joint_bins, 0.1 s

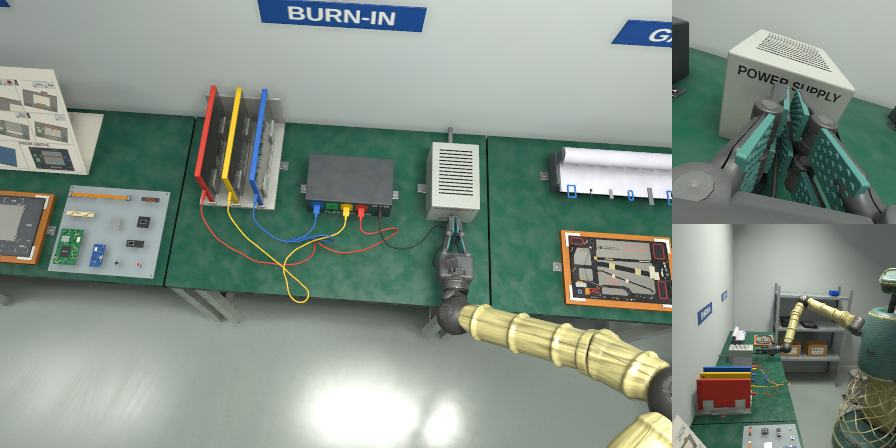R joints 134 63 7 115 -12 68 136, 761 -612 69, 88 -46 -12, -46 -89 0, 5. Torso joints 553. Base. Camera 468 -171 1306, 31 -13 -94, -39 -92 0

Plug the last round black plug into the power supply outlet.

128 128 128 128 128 128 128 45 128 128 128 128
